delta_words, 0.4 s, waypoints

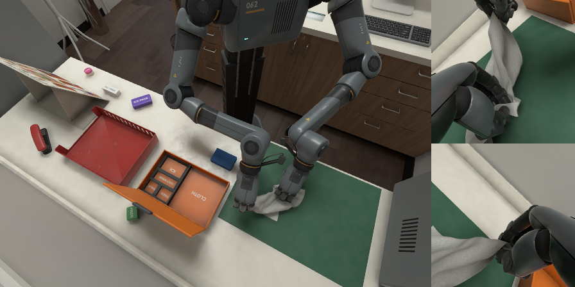R 71 721 136, -2 99 -14, -27 -14 -95, 0, tips 18 47 119, 25 61 125, 6 59 124, -13 53 121. L 210 784 199, -1 100 -1, 48 1 88, 0, tips 19 -46 117, 25 -60 122, 6 -62 122, -14 -64 121. Base. Camera 800, -5 89 45, 100 5 0

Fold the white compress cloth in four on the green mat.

R near 1t504522488i498478491m500490495r500500500 L left 2 down 2 near 5 tipaway 0t502483493i499516495m500509499r500506500 B500500500
